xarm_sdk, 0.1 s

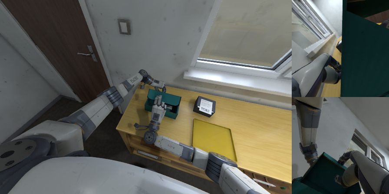R 525 54 140, 99 -4 -15, 15 -1 99, 38, tips 15 24 124, 25 76 125, 9 77 125, -10 41 59, -22 40 54. L 677 48 54, 3 -38 -93, -8 92 -38, 0, tips 15 -44 123, 24 -49 125, 6 -49 124, -10 -43 56, -22 -42 51. Base. Camera 124 22 630, 63 19 -75, 29 -96 0
right.set_servo_cartesian([524.9, 54.2, 140.0, 98.8, -0.1, 87.5])
right.set_gripper_position(334)
right.move_thumb(15.2, 23.9, 124.2)
right.move_index(24.7, 75.9, 124.7)
right.move_middle(9.0, 77.3, 124.6)
right.move_ring(-9.7, 41.4, 59.4)
right.move_little(-21.8, 40.2, 54.5)
left.set_servo_cartesian([677.2, 48.4, 53.5, -157.8, -0.1, -174.8])
left.set_gripper_position(0)
left.move_thumb(15.1, -43.5, 123.5)
left.move_index(23.8, -49.4, 125.4)
left.move_middle(6.1, -49.3, 124.5)
left.move_ring(-10.2, -43.4, 55.9)
left.move_little(-21.9, -42.1, 50.7)
base.move(0.0, 0.0, 0.0)

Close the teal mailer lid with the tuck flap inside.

right.set_servo_cartesian([531.0, 53.9, 124.8, 102.9, 0.3, 87.1])
right.set_gripper_position(355)
right.move_thumb(15.2, 22.4, 124.4)
right.move_index(22.0, 79.7, 124.2)
right.move_middle(4.0, 75.3, 123.6)
right.move_ring(-9.8, 40.5, 63.1)
right.move_little(-21.8, 40.2, 57.5)
left.set_servo_cartesian([676.6, 48.2, 53.3, -157.7, -0.2, -175.0])
left.set_gripper_position(2)
left.move_thumb(16.1, -53.5, 119.5)
left.move_index(21.8, -43.5, 123.4)
left.move_middle(6.1, -44.3, 122.5)
left.move_ring(-10.2, -43.4, 54.9)
left.move_little(-21.9, -42.1, 49.7)
